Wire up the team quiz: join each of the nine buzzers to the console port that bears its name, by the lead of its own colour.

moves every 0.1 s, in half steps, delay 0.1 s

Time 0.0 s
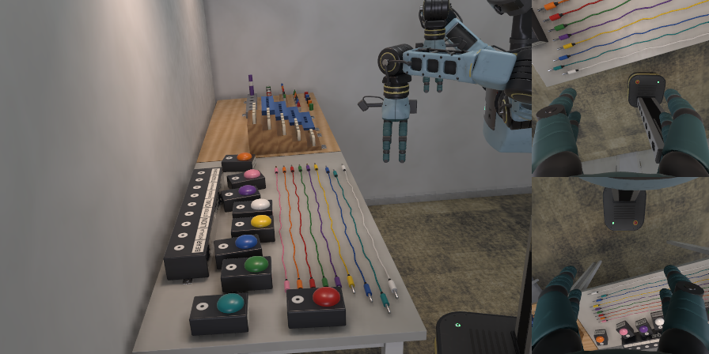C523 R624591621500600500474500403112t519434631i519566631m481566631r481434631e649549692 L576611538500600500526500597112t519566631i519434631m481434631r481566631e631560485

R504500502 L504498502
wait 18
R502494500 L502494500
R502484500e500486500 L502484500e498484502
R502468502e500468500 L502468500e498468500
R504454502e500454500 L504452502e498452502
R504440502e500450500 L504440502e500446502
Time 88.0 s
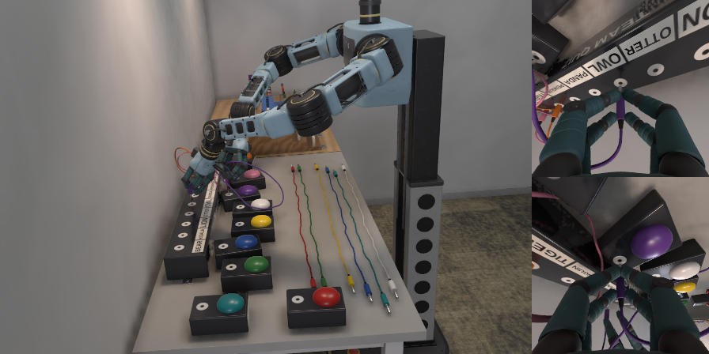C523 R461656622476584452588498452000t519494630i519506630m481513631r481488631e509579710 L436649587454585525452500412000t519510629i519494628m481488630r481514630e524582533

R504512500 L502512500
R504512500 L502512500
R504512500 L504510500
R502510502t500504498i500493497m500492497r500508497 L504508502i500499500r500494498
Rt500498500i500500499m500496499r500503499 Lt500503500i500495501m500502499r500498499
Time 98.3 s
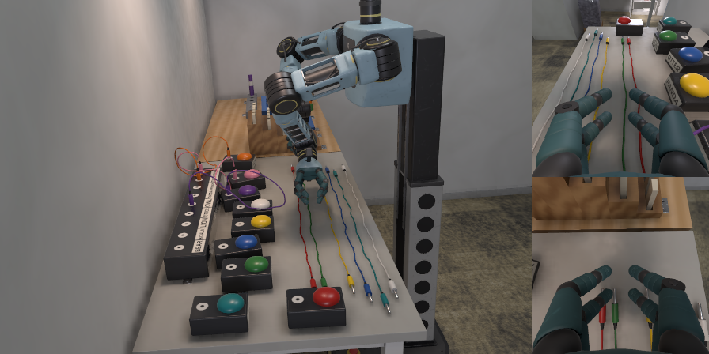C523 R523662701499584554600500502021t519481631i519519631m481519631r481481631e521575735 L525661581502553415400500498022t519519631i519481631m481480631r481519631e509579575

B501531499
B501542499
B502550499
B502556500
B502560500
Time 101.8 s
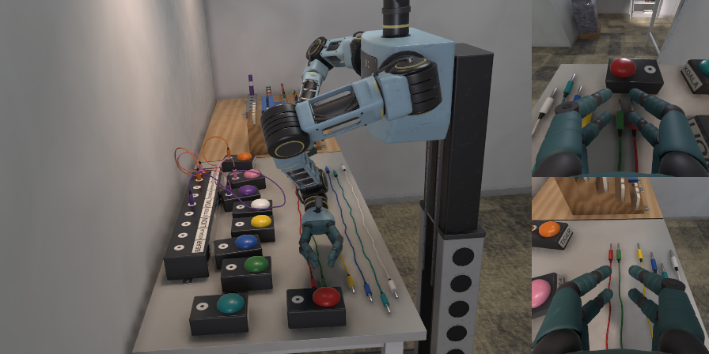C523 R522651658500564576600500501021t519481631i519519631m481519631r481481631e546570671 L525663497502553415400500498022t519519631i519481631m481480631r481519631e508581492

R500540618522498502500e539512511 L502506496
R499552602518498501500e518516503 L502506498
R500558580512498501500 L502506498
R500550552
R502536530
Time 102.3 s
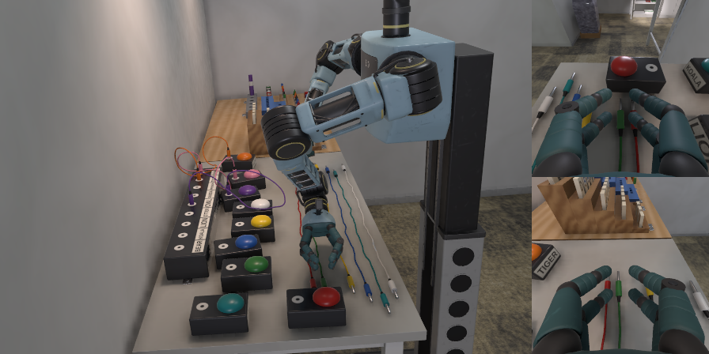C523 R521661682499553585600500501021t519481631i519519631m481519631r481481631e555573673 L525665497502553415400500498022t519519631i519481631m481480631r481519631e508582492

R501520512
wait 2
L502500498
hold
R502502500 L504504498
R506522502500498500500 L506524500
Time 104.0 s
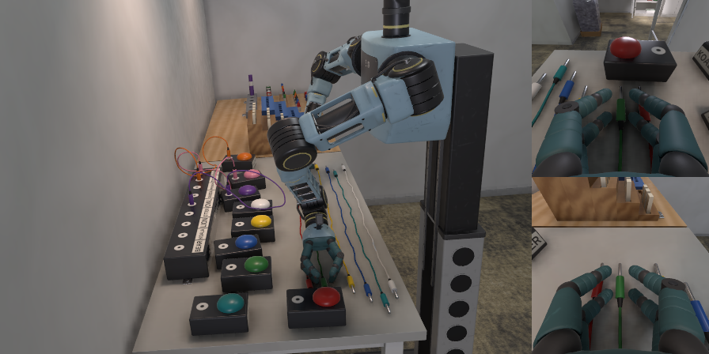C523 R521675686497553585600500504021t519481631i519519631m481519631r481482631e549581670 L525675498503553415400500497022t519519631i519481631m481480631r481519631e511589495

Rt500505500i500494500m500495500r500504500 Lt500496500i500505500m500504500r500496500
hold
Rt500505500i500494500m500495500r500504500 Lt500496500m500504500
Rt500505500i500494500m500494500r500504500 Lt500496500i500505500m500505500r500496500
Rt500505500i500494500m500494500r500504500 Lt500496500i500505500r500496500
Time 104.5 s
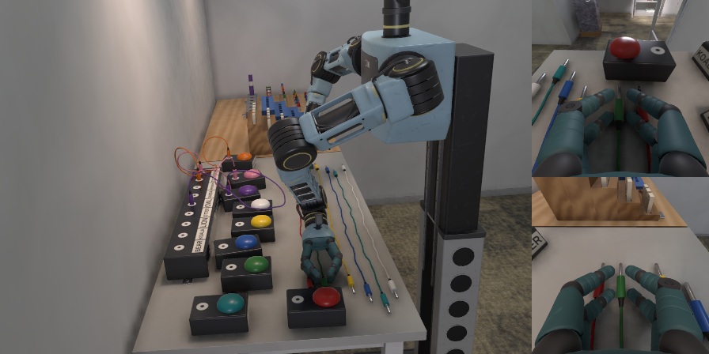C523 R520675686497553585600500504011t519486631i519514631m481517631r481485631e549581670 L525675498503553415400500497014t519515631i519485631m481482631r481516631e511589495

Rt500505500i500494500m500494500r500504501 Lt500496500i500505500m500505500r500496500
Rt500505500i500494500m500498499r500499500 Lt500496500i500505500m500505500r500496500
Rt500505500r500499500 Lt500496500i500505500m500505500r500498500
Rt500502499i500496498m500492497r500506498 Lt500496500i500505500m500500499r500501500
Rt500505497i500491495m500487495r500512496 L500502498t500495500m500500499
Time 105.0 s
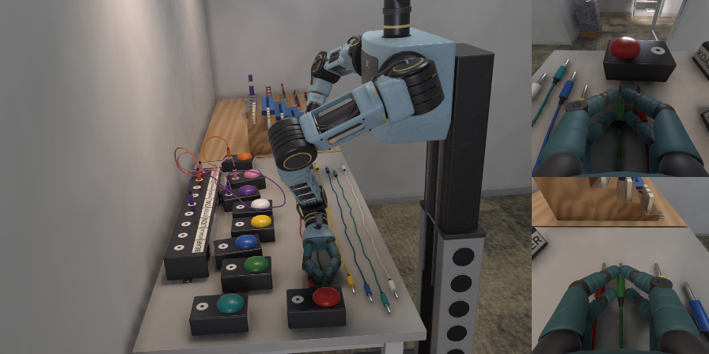C523 R520675686497553585600500504000t519493632i519507632m481515632r481486631e549581670 L525675498503553415400500497000t519509631i519492631m481485632r481513631e511589495

Rt500501498i500496497m500492498r500507498 Lt500498499i500503498m500506498r500495498
Rm500493498 Li500504497m500508498r500494498
hold
Lt500498499i500505498m500508498r500494498
Lm500508498
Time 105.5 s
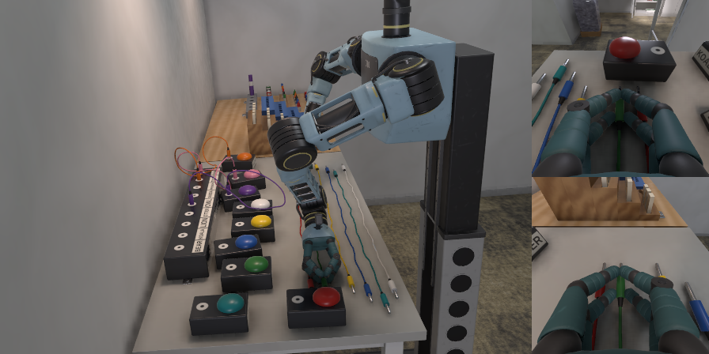C523 R520675686497553585600500504000t519492630i519506630m481513632r481487631e549581670 L525675498503553415400500497000t519507631i519494630m481486631r481512631e511589495

hold
hold
hold
hold
hold
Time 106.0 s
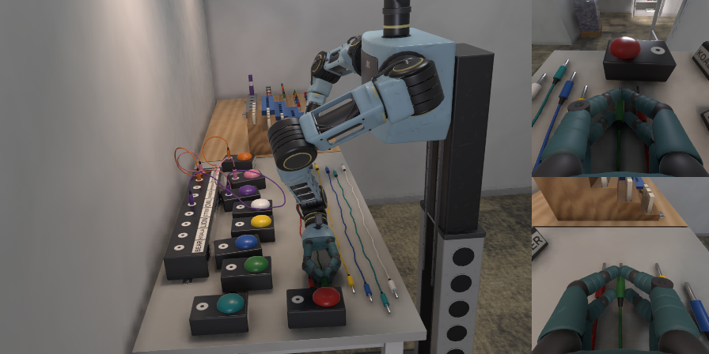C523 R520675686497553585600500504000t519492630i519506630m481513632r481487631e549581670 L525675498503553415400500497000t519507631i519494630m481486632r481512631e511589495

R502474496 L500476498
R503446490 L500448498
R500412478 L498414494
R498394466 L497396486e476422466
R493386451 L494388475e479412456
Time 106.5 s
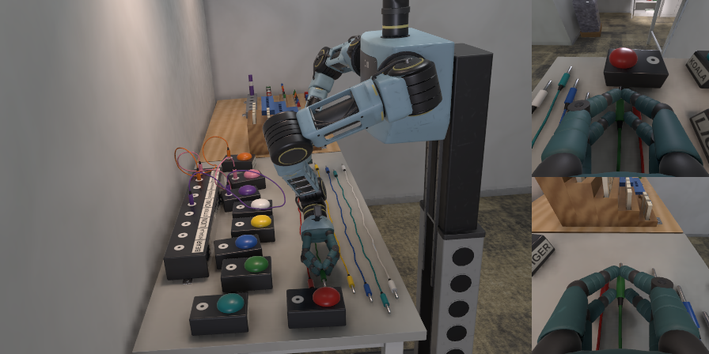C523 R520667684497554584600500504000t519492630i519506630m481513632r481487632e553577672 L524667498503553415400500497000t519507631i519494630m481487632r481512631e509584492

R488390439 L490390467500498500500e487414453
R483398427500502502500 L485398459502498500500
R478406418496504504500 L481406451504496502500
R474416410487510507500 L478416442512492505500
R471424404479514511500 L476424438519490509500
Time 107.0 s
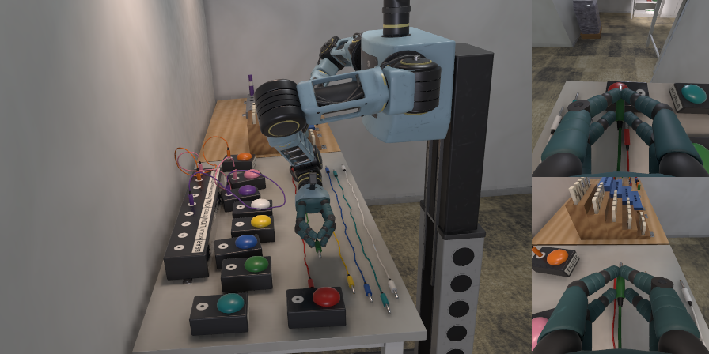C523 R517643670496555583600501503000t519492630i519506630m481513632r481487632e557570674 L521643490503555417400499496000t519507631i519494630m481487632r481512631e506564479

R465432397473516514500e445486484 L476434440527488512500
R461440395471518518500e435480479 L474442442531486514500
R459448395469520518500e433478477 L472452448531484516500
R457458397467520518500 L471460454533484516500i500504498
R455466401467520520500 L470468464533486516500
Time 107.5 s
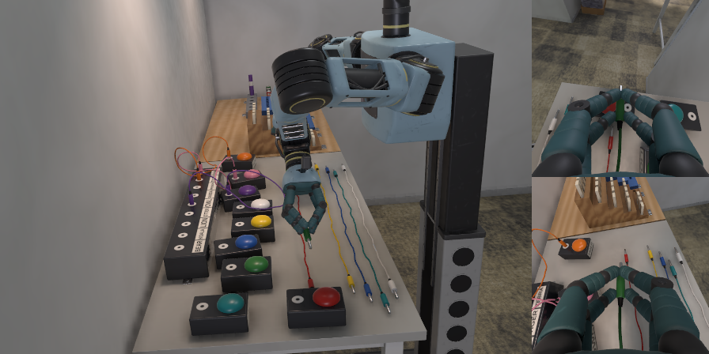C523 R508629647499571571599512490000t519492630i519506630m481513632r481487632e546567671 L515629478505572431401492485000t519507631i519494630m481487632r481512631e519547452

R451472402465520520500 L468472470533486516500
R449478404465520520500 L467478478533486516500
R446482406465520520500 L467482484535486516500e576530439
R442486408465520520500 L465486491535486516500e568540449
R440488410465520520500 L464490495533486516500t500498499e557542460
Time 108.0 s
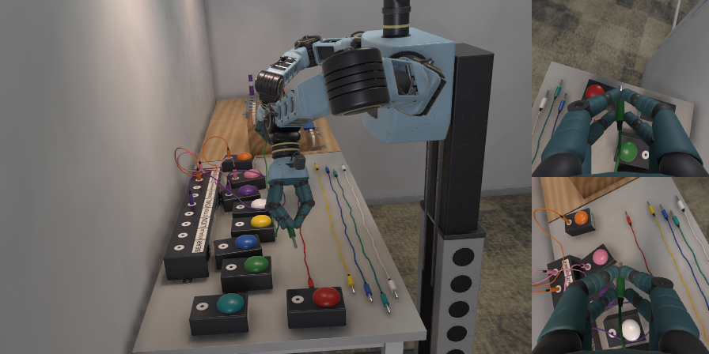C523 R496623625496586550593521470000t519492630i519506630m481513632r481487632e534566664 L507623472501589454405486471000t519507631i519494630m481487632r481512631e538546433

R438490411463520519500 L464494503533486516500
R436494413463520519500 L463496511535486516500i500503498
R432498413463520519500e464504465 L461498519535484516500
R430502413464520522500e464504463 L460500525535484516500
R428504415464520522500 L460504529535484516500i500503499
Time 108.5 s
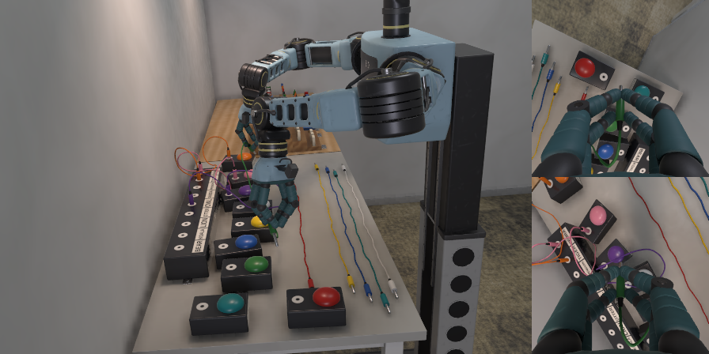C523 R482622604489596526584523450000t519492630i519506630m481513632r481487632e525566657 L498622474494598479412485456000t519507630i519494630m481487632r481512631e549553427

R428508415464520522500 L460508533535486516500
R428512417462520521500 L459514539535486516500
R426514417462520521500 L459518543535486516500
R424520418462518521500 L459524547537486517500
R424526418464518522500 L458530549537484517500
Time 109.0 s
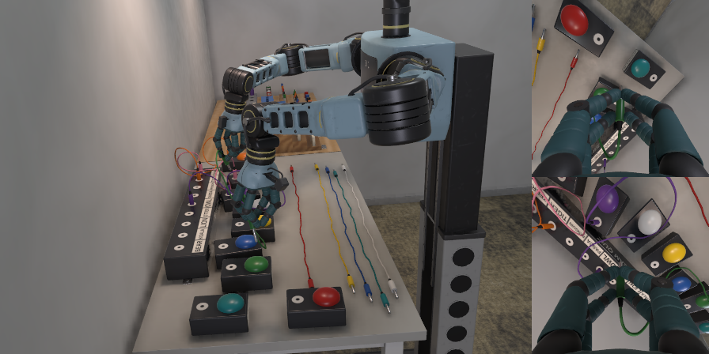C523 R464624584476597503571519432000t519492630i519506630m481513632r481487632e518570648 L488625482483598505419489442000t519507630i519494630m481487632r481512631e550556426

R423534420464520522500 L458540553537484517500
R423542422464520522500 L458552555535486516500
R425554429464520522500 L460568555535486516500
R432564435467518520500 L464582554533486516500
R449570450475512514500 L475590544523490512500e454530525
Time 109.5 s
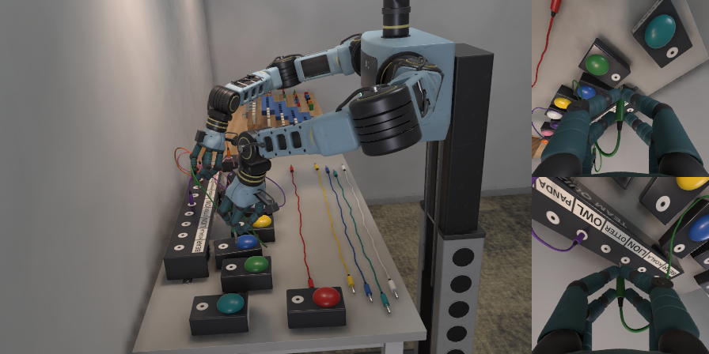C523 R446632566461590482557509418000t519492630i519506630m481513632r481487632e513578637 L477635494469591529428497431000t519507630i519494630m481487632r481512631e545559427

R466568466485506509500 L486588533514496507500i500504498e454528527
R483554483 L495568520e464522522
R494534494 L501546510e477514514
R500518500 L506524506i500504499
R502508500 L504510504
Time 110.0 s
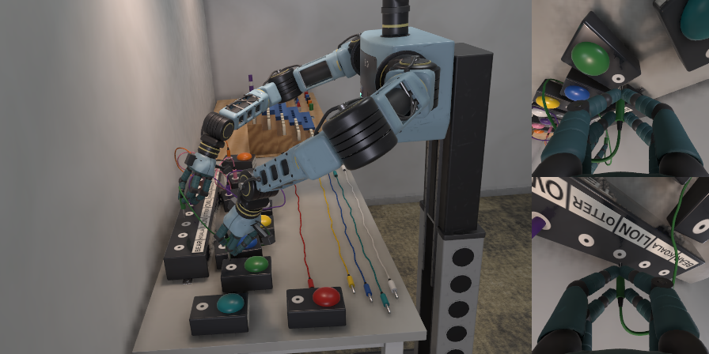C523 R437646558454585475552503415000t519492630i519506630m481513632r481487632e512586630 L472652500463585537431502428000t519507630i519494630m481487632r481512631e537565432

hold
hold
hold
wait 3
R504498504 L504498504
hold
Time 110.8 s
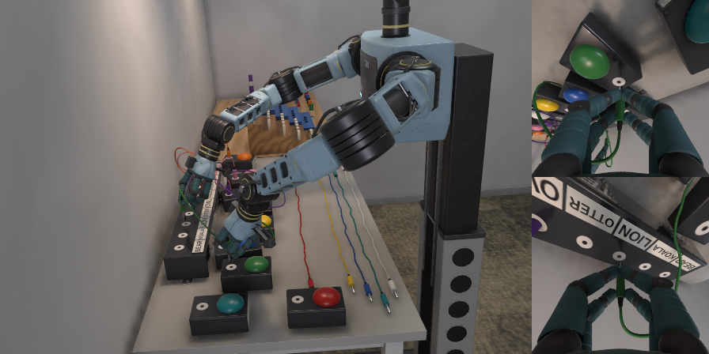C523 R437647558454585475552503415000t519492630i519506630m481513632r481487632e512586629 L472653501463585537431501428000t519507630i519494631m481487632r481512631e536565432

hold
hold
hold
R504502504 L504500502
R504506506498500502500 L504504504502500500500i500503498
R504510506496500502500 L504508506
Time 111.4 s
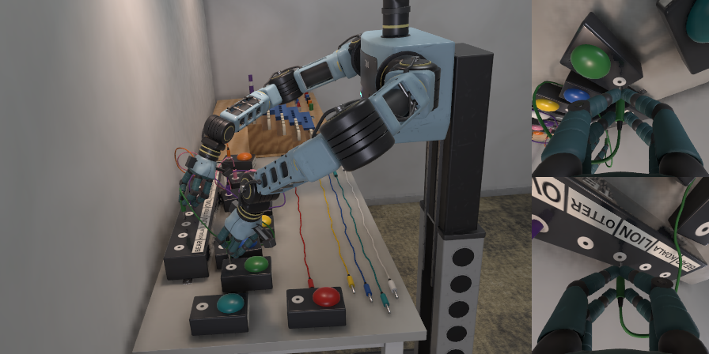C523 R437647559454585475552503415000t519492630i519506630m481513632r481487632e512586630 L472653501463585537431501428000t519507630i519494631m481487632r481512631e536565433

R504510506 L504510506504500500500
R502510506496500502500 L504510506
R502510506 L502510504
R502512504 L502510502
R502512502 L502512502
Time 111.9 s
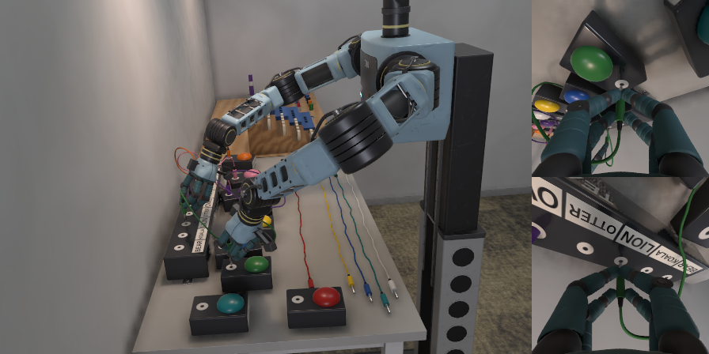C523 R437650559453584472552501415000t519492630i519506630m481513632r481487632e513588631 L473656502463585539431503428000t519507630i519494630m481487632r481512631e536567433

R502512502 L502512502
R504512502 L502512502
R504512502 L502510502
Rt500501500i500499499m500495498r500505498 L504508500t500500499i500501500m500506498r500495499
Rt500496500i500505500m500499499r500500499 Lt500505500i500495500m500501498r500500499
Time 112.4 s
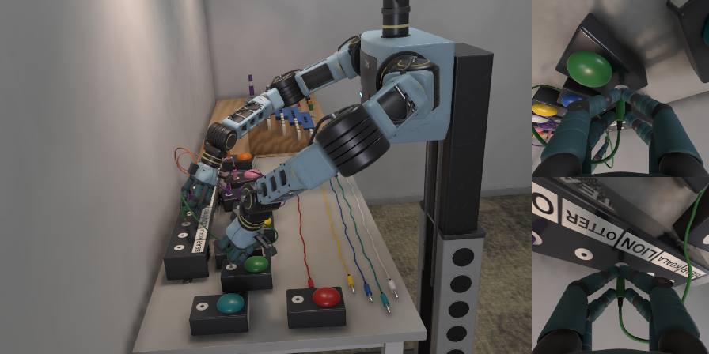C523 R437653560453584472552501415000t519492630i519506630m481513632r481487632e514589630 L472659502463585539431503428000t519507630i519494630m481487632r481512631e535568434

Rt500491501i500510501m500504500r500496500 Lt500510501i500489501m500497499r500504500
Rt500491501i500511501m500504500r500496500 L502498502t500509501i500489501m500496500r500505500
Rm500504500r500496500 Lm500496500r500505500
Rr500498500 Lm500498500r500502500
hold
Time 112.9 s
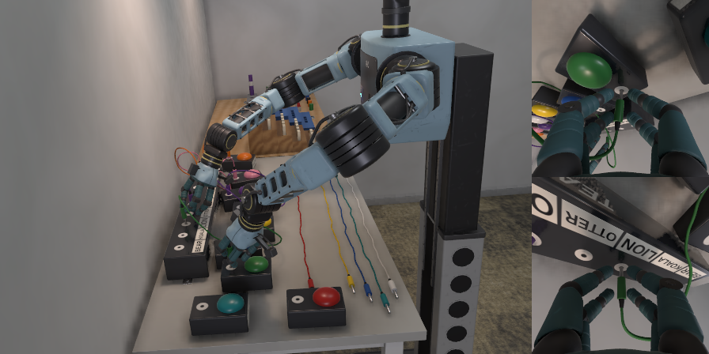C523 R437653560453584472552501415017t519483631i519517631m481517632r481483631e514589630 L473659502463585539431503428018t519517631i519483631m481483631r481518631e535568434

hold
R502496500 L502496502
R500492500 L500492504
R498488498 L500488504
R498488498 L500486506
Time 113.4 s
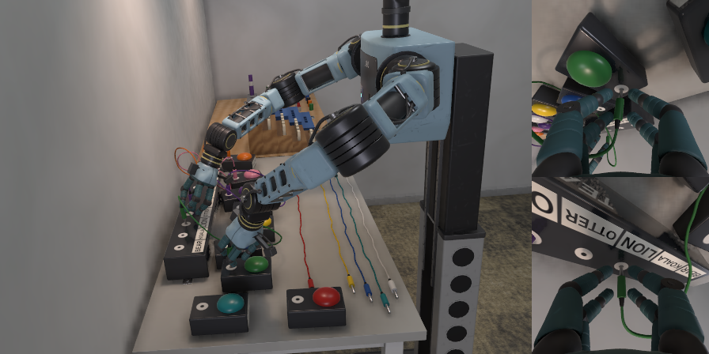C523 R437653559453584472552501415019t519483632i519518631m481518632r481482631e514589630 L472658502463585539431503428019t519518631i519482631m481482631r481518631e535568434

R498488498 L500486506
R498486498 L500486506
R498488498 L500488504
R500492500
hold
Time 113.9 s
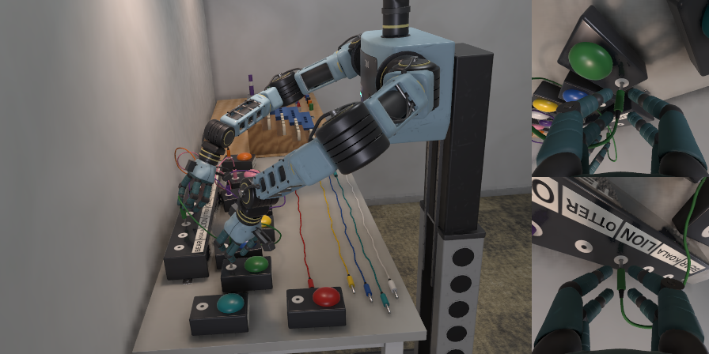C523 R436650559453584472552501415019t519483632i519518631m481518632r481482631e513588630 L472656503463585539431503428019t519518631i519482631m481482631r481518631e535567434

L502498502
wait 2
R500498498 L508498503
R498498496t500501500i500499500m500498500r500501500 L512498503t500496500i500504500m500504500r500496500
Rt500505498i500494498m500493498r500507498 Lt500497499i500506498m500505499r500495499
Rt500503500i500496500m500496500r500503500 Lt500497500i500503500m500503500r500497500
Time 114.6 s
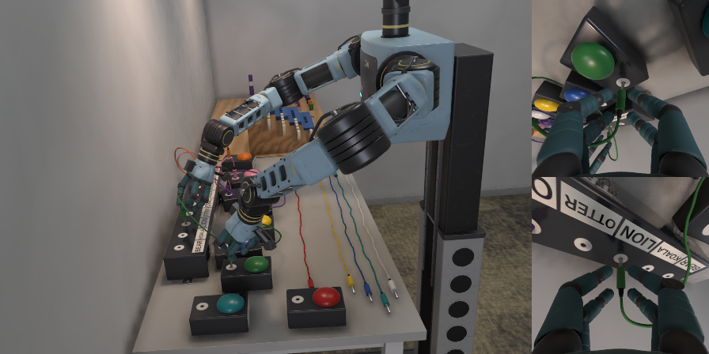C523 R436650558453584472552501415018t519483631i519517631m481517631r481483631e513588629 L472655503463585539431503428016t519516631i519484631m481484631r481516631e535567433

Rt500503499i500495499m500495498r500505498 L504500502t500497499i500505498m500504498r500496498
Rt500503500i500497500m500496500r500503500 Lt500496500i500503500m500503500r500496500
Rt500504500i500496500m500496500r500504500 Lt500496501i500504501m500503501
Rt500504501m500497501r500503501 Lt500497501m500502501
Rt500504501i500497501m500496501r500503501 Lt500496501i500504501m500504501r500497501
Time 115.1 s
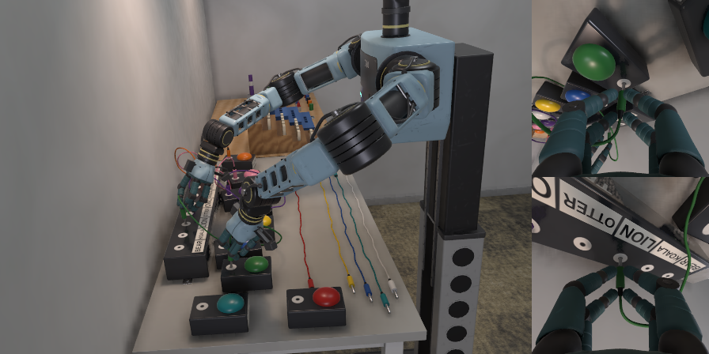C523 R436650558453584472552501415005t519489631i519511630m481510631r481489631e513588629 L473656503463585539431503428005t519511631i519490631m481489631r481511630e535567433

Rt500505500i500496500m500501500r500499500 Lt500494500i500505500m500505500r500496501
Rt500505500i500496501 Lt500494500i500506500m500501500r500501500
Rt500502499i500497500m500498499r500502499 Lt500493499i500506499m500500499
Rt500503498i500495498m500492498r500508498 Lt500494499i500507499
Rt500503498 Lt500495498i500506497m500506498r500493498
Rm500493498 Lt500493496i500512494m500512496r500488496
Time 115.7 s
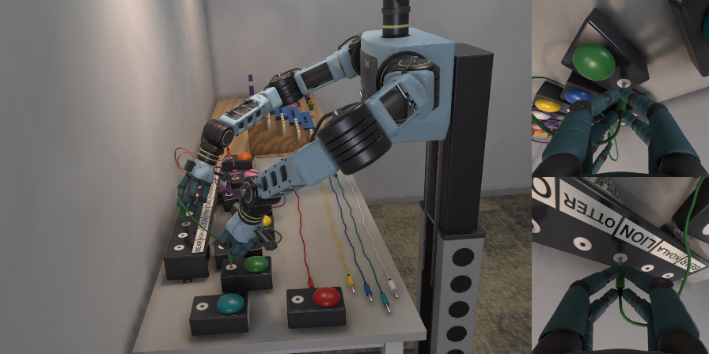C523 R436650558453584472552501415000t519494631i519507631m481509631r481490631e513588629 L473656503463585539431503428000t519505633i519493633m481490631r481511631e535567433

Rt500506498i500492496m500489496r500511496 Lt500491495i500513493m500513495r500487495
Rt500506497i500491496m500488495r500511495
R502500502r500511495 Lt500492496
Li500513494
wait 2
R504502502 L500502500
R506506504 L498506500
R508512507 L498512498
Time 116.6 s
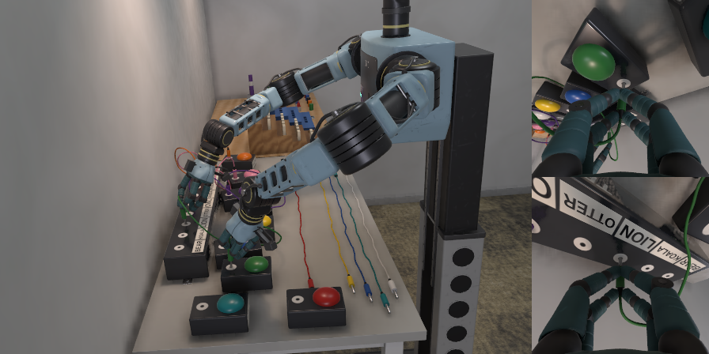C523 R436650558453584472552501415000t519495630i519507631m481509631r481491631e513588629 L473656503463584539431503428000t519504632i519493632m481492631r481510631e535567433

R508518507e500502500 L498518496
R506524506 L498524496
R504528504 L498526498
R502526502 L498526500
R502530502 L500530500
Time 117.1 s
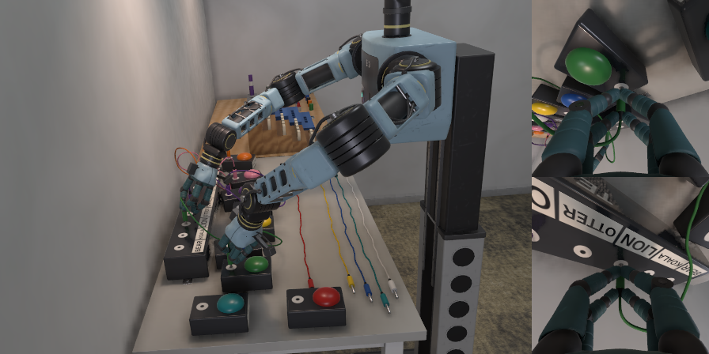C523 R437653559452583472552501415000t519495630i519507631m481508631r481490631e513589629 L472658503463584539431503428000t519504632i519493632m481492631r481509631e534569434

R500536502 L498534500
R496538502 L498536500r500489496
R496536504
L498518500
Rt500503499i500495498m500493498r500508498
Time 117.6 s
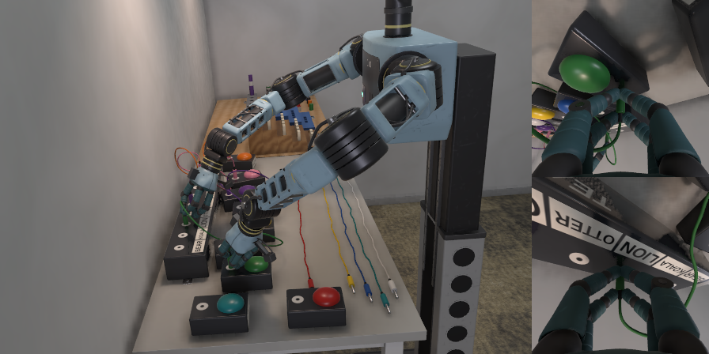C523 R437656559452583471552501415000t519495630i519507631m481508631r481490631e513590628 L472662503462584540431503428000t519504632i519493632m481491631r481509630e533571435

Rt500502499i500497498m500494498r500507498
hold
R500516504t500502499i500497498r500507498 L500514500
R502508504t500499500i500499499m500496499r500504499 L504506498t500496498i500508496m500508497r500492498
R506496504t500494500i500504500m500502499r500499499 L508494497t500502499i500501498m500502499r500498500
R515476511t500487501i500512501m500510500r500492500 L515474487t500514499i500489499m500491500r500509500
R531452520t500488501m500510500r500491500 L526452478i500488500m500490500r500510500
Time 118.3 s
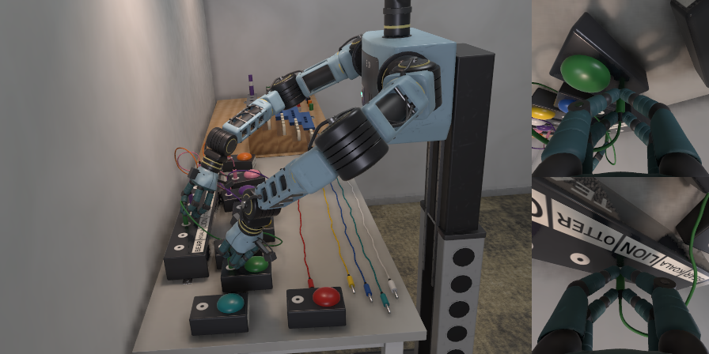C523 R437656559453583472552501415002t519491630i519509630m481511631r481489631e514590629 L472661502463584539431503428000t519507631i519493631m481489631r481510631e534570435

R550424530m500508500 L540424469500500500500t500510500m500490500r500510500
R567410541i500503500m500504500 L555412464500500500500m500495500r500504500
R574414553506496496500m500501500r500499500 L559412462494504498500i500498500m500499500
R576424561515492491500 L557422466486508493500
R570442565523488486500 L550438471477510488500
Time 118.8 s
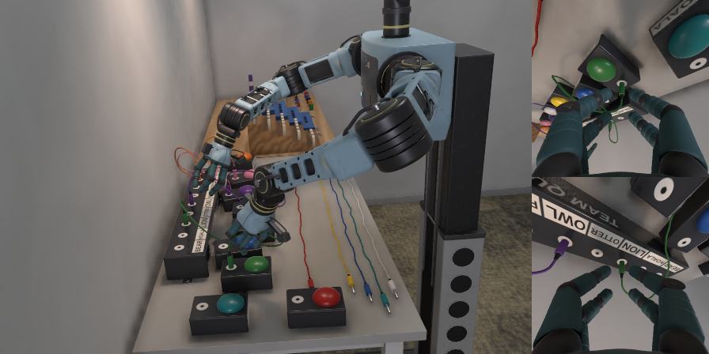C523 R449639568453584474553503415022t519480631i519519631m481520631r481481631e518584643 L482644494464585537430502428021t519519631i519481632m481480631r481519631e549564426

R566454565529484482500e513452537 L548452477469514486500
R563466567534482478500 L545462483463516483500
R563472567536480478500 L545470485463516483500
R565480569538480479500 L547476489463516483500
R565484569538480479500 L547480491463516483500
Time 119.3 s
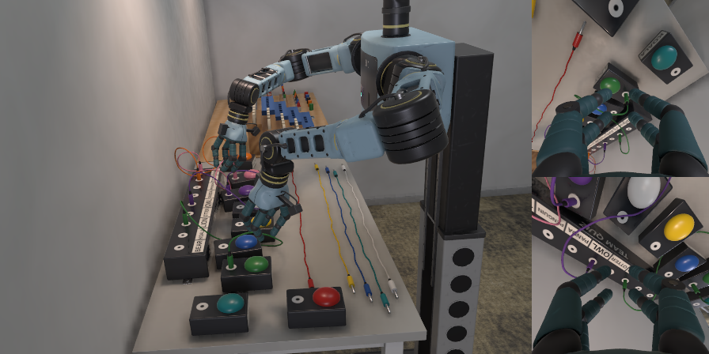C523 R464630583468594490564514425022t519480632i519519631m481519631r481481631e522574653 L492635489477596518423493437021t519519631i519481631m481481631r481519631e555561424

R567490571538480479500 L549486493461516483500
R569494575536480478500 L549490493461516483500
R571500579536480478500 L548494495461516483500
R574504581536480478500 L550498498463516481500
R574508583538482479500 L552502500463516479500
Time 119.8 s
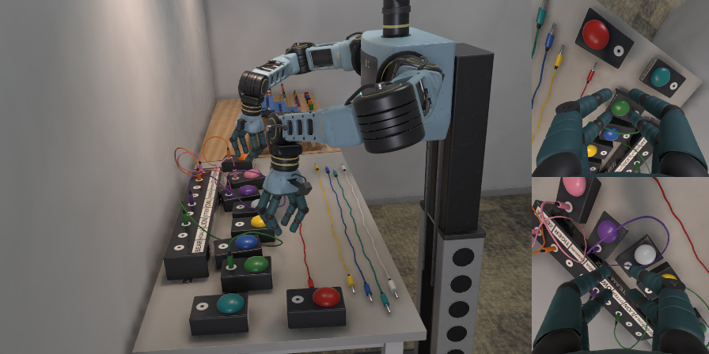C523 R480629600483598513578521441022t519480632i519519631m481519631r481481631e527570658 L503632486489599491414487450021t519519631i519481631m481481631r481519631e547558427

R576510584538482479500 L554504502462514477500
R578514586538482479500 L552508502461514479500
R580518588536480478500 L554512504461514481500
R582522592536480478500 L556518506463514481500
R584526592536482478500 L558520506463516483500
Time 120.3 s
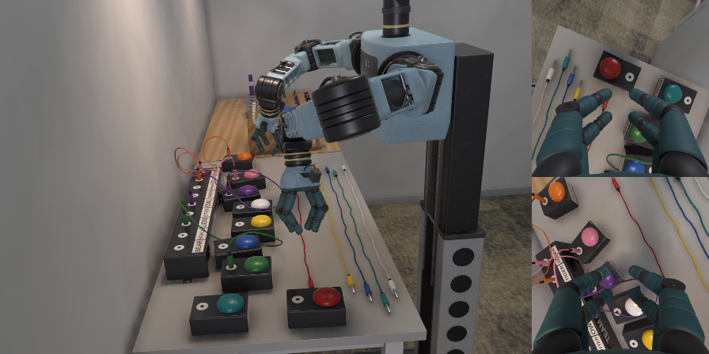C523 R497632620494592538589522460022t519480632i519519631m481519631r481481631e535569665 L515634486502593463407488465021t519519631i519481631m481481631r481519631e532556435

R584530592536482478500 L558524506465516487500
R584532592536484478500 L558528504467516490500e435518576
R582536590536484476500e543502519 L558532504471516490500e440520582
R582540590536486476500 L556534504471516490500
R582542588536486478500 L556538506473516490500
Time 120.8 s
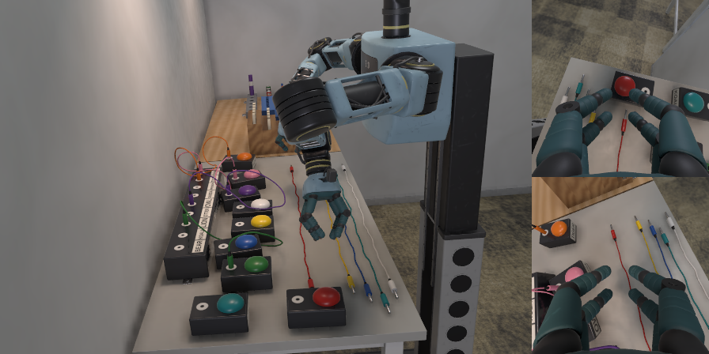C523 R516639641502579561596515478022t519480632i519519631m481519631r481481631e547570671 L528640487504579439403489480021t519519631i519481631m481481631r481519631e517559452

R582546588533484480500 L556544506473514488500
R582550586529482484500 L556548508473514488500
R580556586525482488500 L554552508473512488500
R578562584525482490500 L554558506475512488500
R575564577523484490500 L552562506477510488500
